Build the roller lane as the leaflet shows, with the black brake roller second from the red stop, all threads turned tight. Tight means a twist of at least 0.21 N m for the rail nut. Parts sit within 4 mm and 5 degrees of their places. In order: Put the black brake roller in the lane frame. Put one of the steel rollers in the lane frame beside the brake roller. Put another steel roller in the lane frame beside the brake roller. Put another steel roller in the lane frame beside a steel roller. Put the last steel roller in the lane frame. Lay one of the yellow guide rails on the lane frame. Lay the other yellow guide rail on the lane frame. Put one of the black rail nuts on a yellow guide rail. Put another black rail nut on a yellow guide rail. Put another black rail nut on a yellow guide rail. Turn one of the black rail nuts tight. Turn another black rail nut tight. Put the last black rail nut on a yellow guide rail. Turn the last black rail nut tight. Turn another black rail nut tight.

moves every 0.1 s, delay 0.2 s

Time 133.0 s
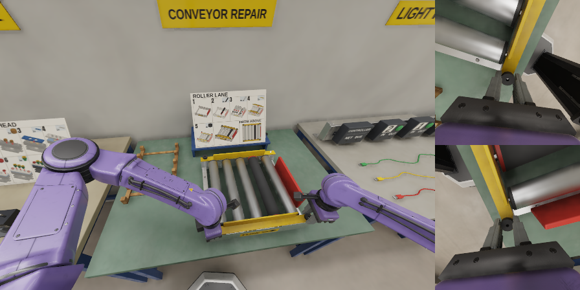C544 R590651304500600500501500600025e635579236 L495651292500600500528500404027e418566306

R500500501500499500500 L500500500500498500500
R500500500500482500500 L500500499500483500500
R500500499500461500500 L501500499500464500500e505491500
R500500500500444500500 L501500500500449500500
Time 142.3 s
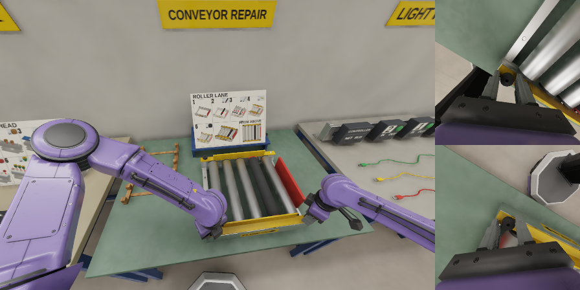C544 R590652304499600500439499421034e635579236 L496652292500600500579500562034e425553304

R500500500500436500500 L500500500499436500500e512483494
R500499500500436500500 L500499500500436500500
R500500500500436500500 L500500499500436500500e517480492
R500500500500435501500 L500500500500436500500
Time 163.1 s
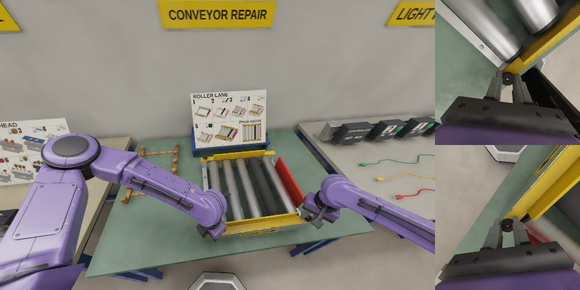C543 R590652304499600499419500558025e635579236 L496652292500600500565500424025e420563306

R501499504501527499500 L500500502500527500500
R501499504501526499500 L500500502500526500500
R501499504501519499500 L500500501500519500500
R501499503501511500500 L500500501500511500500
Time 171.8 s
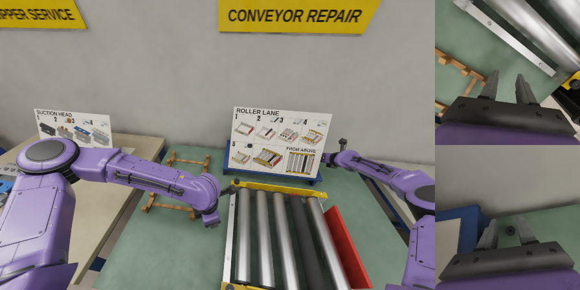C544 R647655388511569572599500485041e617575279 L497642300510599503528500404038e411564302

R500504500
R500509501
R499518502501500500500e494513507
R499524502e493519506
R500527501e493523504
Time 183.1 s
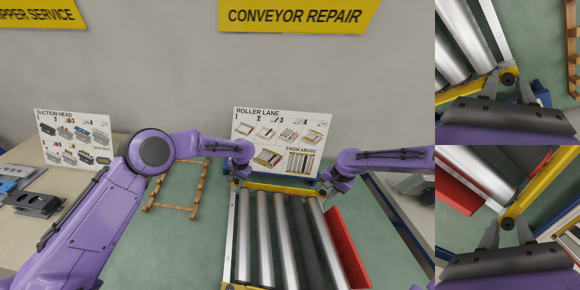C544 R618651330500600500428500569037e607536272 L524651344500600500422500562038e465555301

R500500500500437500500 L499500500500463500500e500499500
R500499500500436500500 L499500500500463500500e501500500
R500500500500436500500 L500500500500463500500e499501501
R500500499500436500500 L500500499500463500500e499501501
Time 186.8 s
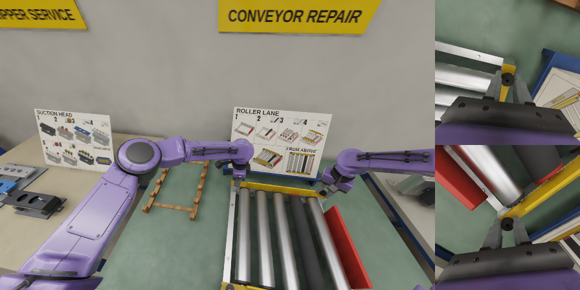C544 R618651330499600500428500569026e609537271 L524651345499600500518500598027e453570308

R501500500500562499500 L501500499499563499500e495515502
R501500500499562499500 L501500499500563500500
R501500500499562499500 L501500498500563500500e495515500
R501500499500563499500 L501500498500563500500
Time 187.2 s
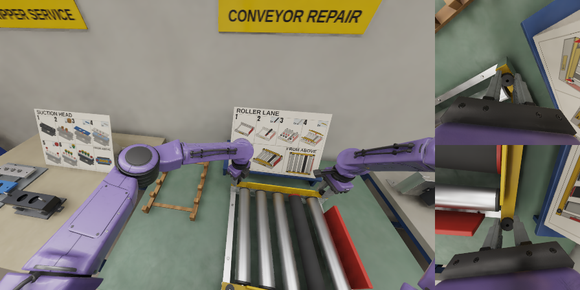C544 R618651330499600500497500600026e600534277 L524651345500600500582500558027e451575309

R501500499500563499500e477499513 L501500498500563500500e496515500
R501500499500562499500 L500500498500563500500
R501500499500562499500 L500500498499563500500
R501500499500562499500 L500500498499563500500e499514499
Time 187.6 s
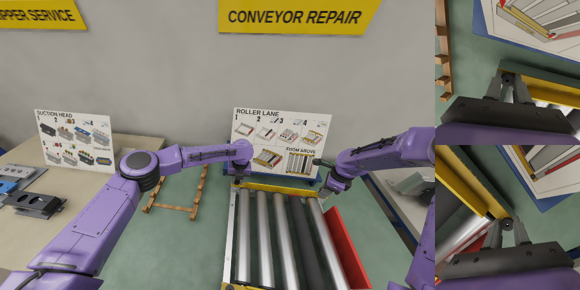C544 R618652330499600500569501573026e591533282 L524652344500600500599500483027e450581308

R501500499499559499500 L499500498500559500500
R501500499499541499500 L499500499500541500500
L499500499500521500500
R501500499500506499500
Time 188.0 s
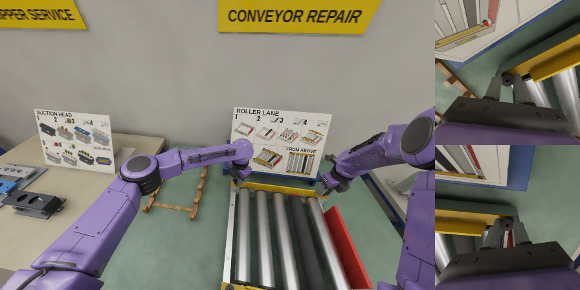C544 R618651330499600500600501505026e583533286 L524651344500600500559500419027e449585308

hold
hold
L500500500500500500500
hold
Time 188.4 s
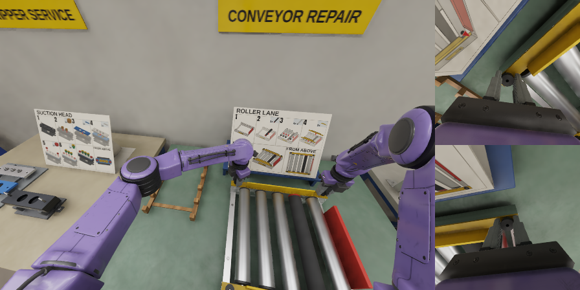C544 R618651330500600500599500486026e581534287 L524651344500600500543500410027e449586308

hold
hold
R500500499500499500510 L500500500500500500510
R500500499500499500508 L500500500500500500507
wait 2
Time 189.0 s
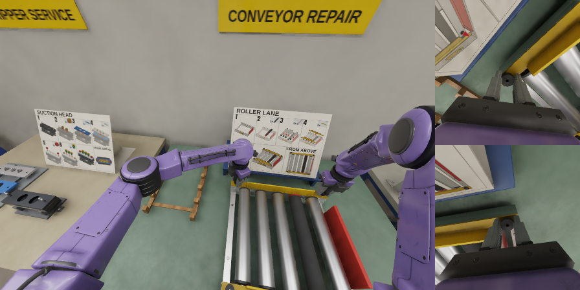C544 R618651330500600500599500486037e581534287 L524651345500600500543500410034e449586308

R500499500500498500500 L499500499500498500500
R500499500500482500500 L499500499500483500500
R500500500500460500500 L499500499500464500500
R500500500500443500500 L499500499499450500500e501492501
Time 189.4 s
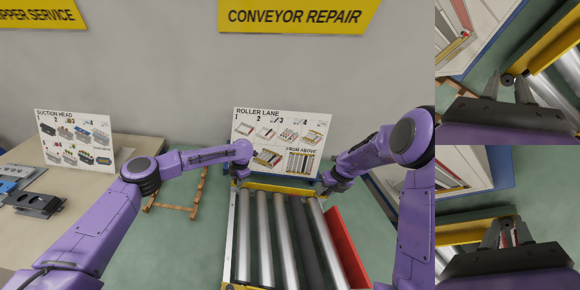C544 R618651330500600500599500487034e581534287 L524651345500600500543500410034e449586308

R500500500500436500500 L500499499499445500500
R500500500500435500500 L500500500500443500500
R499500500500435500500 L500499500500443500500e503489501
R499500500500435500500 L500500500500443500500
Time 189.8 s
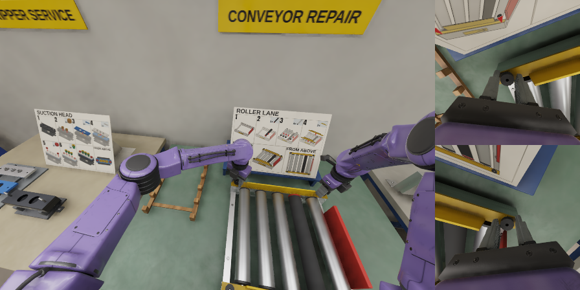C544 R618652330500600500589500545034e587533285 L524652344500600500582500443034e449583309

R500500500500435500500e527502484 L500499500500443500500
R500500500500435500500 L500500500500443501500
R500500500500435500500 L500500500499443500500e505490500
R500499500500435500500 L500500500499443500500
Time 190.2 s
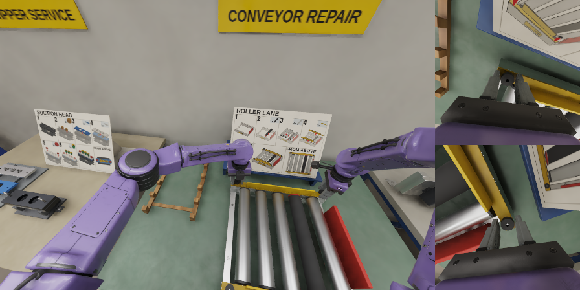C544 R618651330500600500529500596034e595533280 L524652344500600500599500511034e450578309

R500500500500435501500 L499500500500443500500e502490499
R499500500500435501500 L500499500500443500500
R500500500500435500500 L500499499500443500500
R500500499500435500500e525514483 L500499500500443500500e506487498
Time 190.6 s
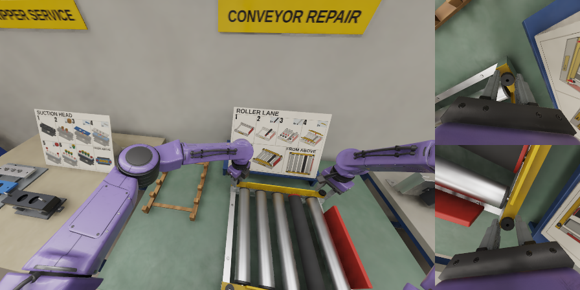C544 R618651330500600500450500587034e605535274 L524652344500600500568500573034e451574308

R500500499500435500500 L500500500499443500500
R500500500500435500500 L500500500499443500500
R500500500500435500500e523519484 L500499500500443500500e507488497
R500500500500435500500 L500500499500443500500
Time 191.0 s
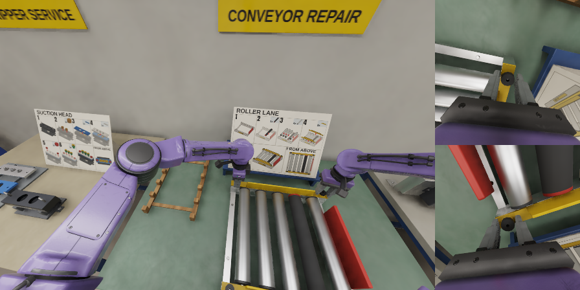C544 R618651330499600500403500523034e614540268 L524651344500600500504500600034e453569308

R500500500500435500500 L500500500500443500500
R500500500500435500500e517520486 L500500500499444500500e509488496
R500500500500435500500 L499499500499444500500
R500500500500435500500 L499499500500443500500
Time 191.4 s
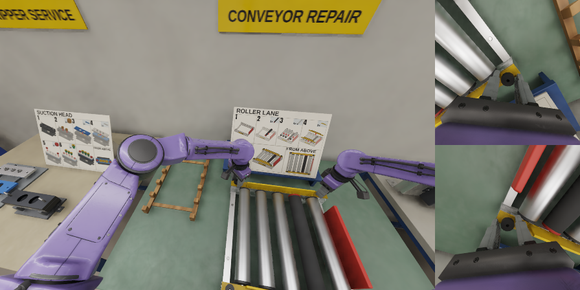C544 R618651330500600499417499445034e621547263 L524652344500600500438500578034e456564307

R500500500501435500500e512519489 L500500499500443500500e510488494
R500499500501435500500 L500500500500443500500
R500500500500436500500 L500500500500444500500
R499500500500443500500e507515494 L499499501500450500500
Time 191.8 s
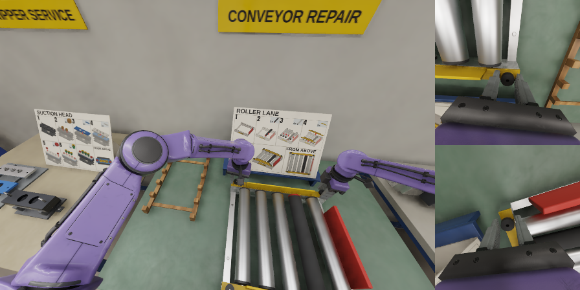C544 R618651330500600499483499402034e626554258 L524652344500600500402500519034e460559304

R499500500500452500500 L499499500500458500500
R500500500500466500500 L499500500500471500500e504496497
R500500500500478500500 L500500499500481500500
R500500500500489500500
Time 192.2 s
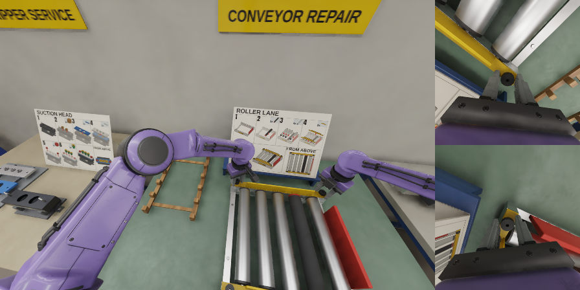C544 R618651330500600500552500415034e629559256 L524651344500600500410500457034e464555302

L500499500500496500500
hold
R500500500500500500479 L500500500500500500479
hold
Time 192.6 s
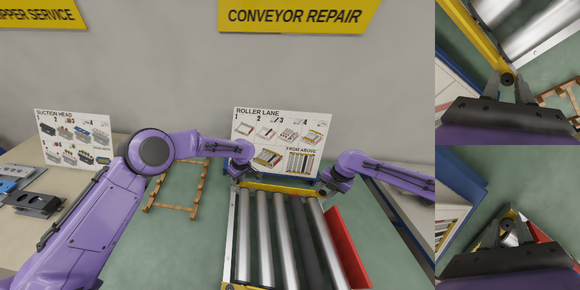C544 R618651330500600500568500427034e629560255 L524651344500600500419500442034e464555301

hold
hold
R500500499500502500500 L500500500500501500500
R500500500500519500500 L500500500500518500500
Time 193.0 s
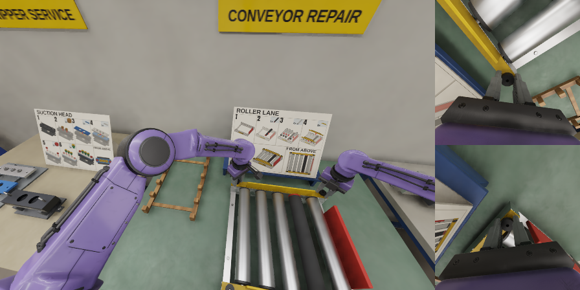C544 R618651330500600500568500427025e629560255 L524651344500600500419500442027e465555302

R500500500500541500500 L500500500500540500500
R500500500500558500500e495488505 L500500500500556500500e487512509
R500500500500565500500 L500500500500562500500
R500500500500567500500 L500500500500564500500
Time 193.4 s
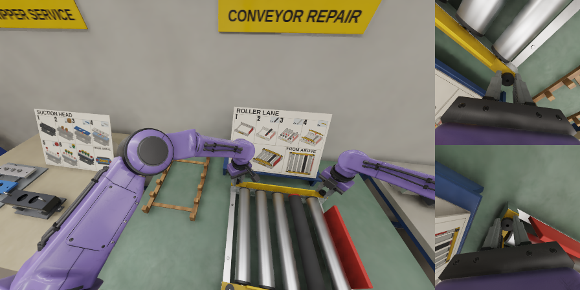C544 R618651330500600500543500410025e629559256 L524651344500600500405500468027e463556302

R500500500500568500500e490482509 L500500500500564500500e488516507
R500500500500568500500 L500500500500564500500
R500500500500567500500e487481511 L501500500500564500500
R500500500500567500500 L501500500500565500500
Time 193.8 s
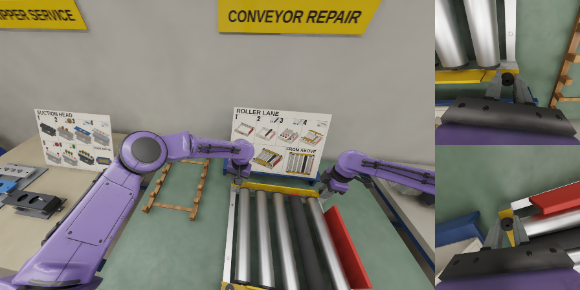C544 R618651330500600500453500412025e625551260 L524651344500600500416500554027e457562306

R500500500499567500500e483480514 L501500500500565500500e491517505
R500500500499567500500 L501500500500564500500
R500500500499567500500e479481515 L501500500500564500500
R500500500500567500500 L501501500500564500500
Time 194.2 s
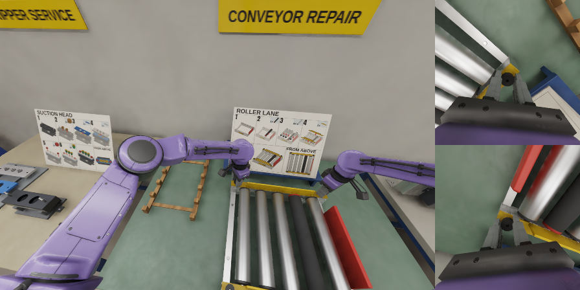C544 R618652330500600500406500466025e621546263 L524652344500600500470500596027e455566307

R500500500500567500500e477483516 L501501499500564500500e493517503
R500500500499567500500 L501501499500564500500
R500500500499568500500 L501501499500565499500
R500500500500568499500e474489517 L501501499499565499500e495516501
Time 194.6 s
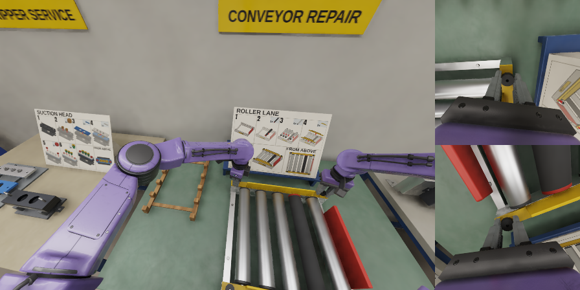C544 R618652330499600500412499547025e613539269 L524652345500600500547500588027e452572308

R501500500500567499500 L501501499500565500500
R501500500499567499500 L501501499500564500500e495516500
R501500500499567500500 L500501499500564500500
R501500500499567499500 L500501498500564500500e496516500
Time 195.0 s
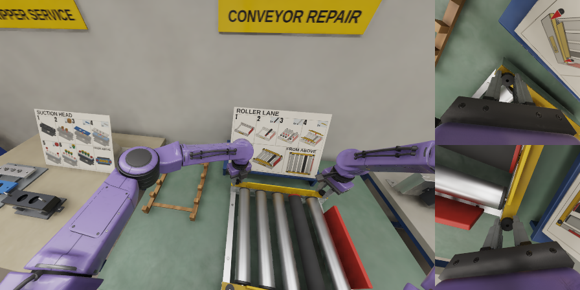C544 R618652330499600500486500599025e602534276 L524651345500600500599500517027e450578309

R501500500499567499500 L500501498500565500500
R501500499499567499500 L500501498499565500500e498515499
R501500499500567499500 L500501499499565500500
R501500499500567499500 L499501499500564500500e498515499
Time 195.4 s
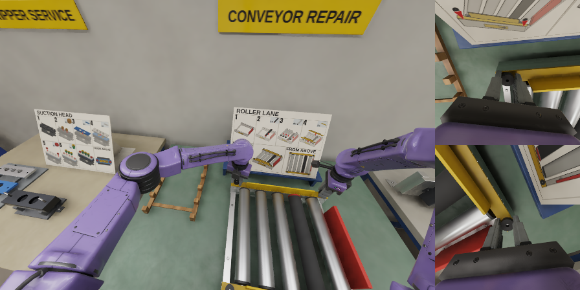C544 R618652330499600500565500576025e592533282 L524652345500600500581500441027e449583308

R501500499499565500500 L499501499500563500500
R500499500499548500500 L499501499500546500500
L499501499500525500500
R500499499500508499500
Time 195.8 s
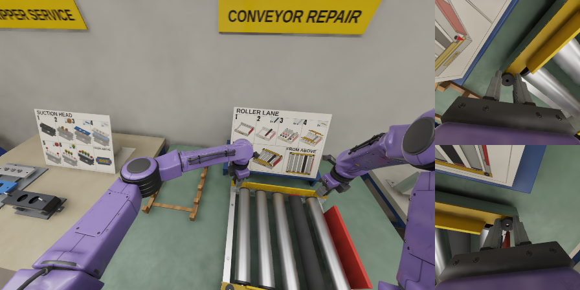C544 R618652330499600500599501516025e585533286 L524652344500600500526500403027e449586308

hold
hold
R500499499500500500510 L499501499500500500510
R500499499500500500509 L499501499500500500507
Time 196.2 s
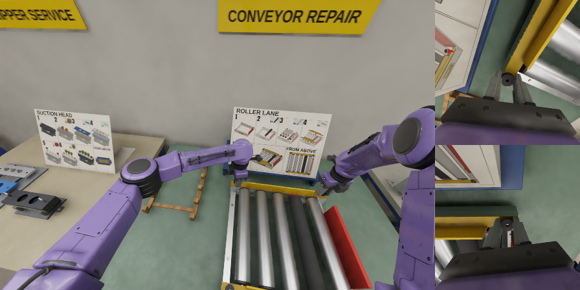C544 R617652330500600500600500502025e582534287 L524652344500600500512500401027e449587308

R500500500500499500500 L499500499500498500500
R500500500499484500500 L500500500500481500500e500499500
R500500500499466500500e514498493 L500500500500459500500
R500500500500452500500 L500500500499442500500
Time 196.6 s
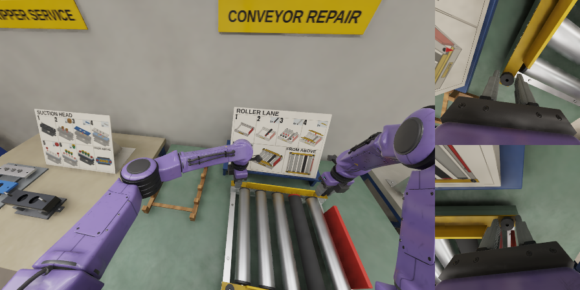C544 R618652330500600500600500503034e583534287 L524652344500600500514500401034e448587308

R500500500501446500500 L500499500499435500500e501488501
R500500500501445500500 L500499500500433500500
R500499500500445500500 L500499500500433500500e502486501
R500500500500445500500 L500500500500433501500
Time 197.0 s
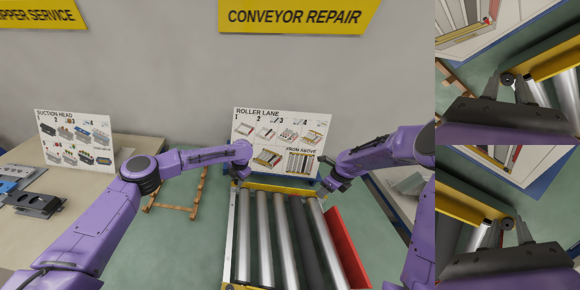C544 R618652330500600500582500558034e588533284 L524652344500600500574499433034e449584309

R500499500500445500500 L500500500500433500500e505488501
R500500500500446500500 L500500500500433500500
R500500499500446500500 L500500499500433500500e504488500
R499499500500445500500 L500499500499433500500
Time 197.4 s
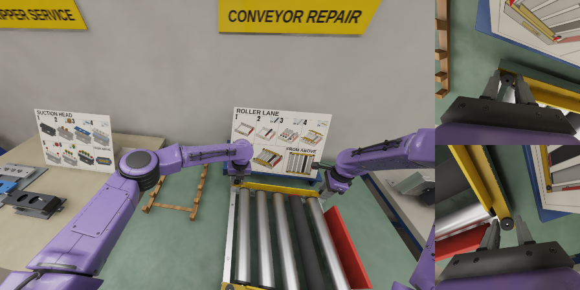C544 R618651330500600500527500596034e595533280 L524652344500600500599500510034e450579309

R499500500500445500500e524506486 L500499500499433500500e505487499
R500500500500445500500 L500500500500433500500
R500500500500446500500 L500500499500433500500e506487499
R500500500500446500500 L500500499500433500500
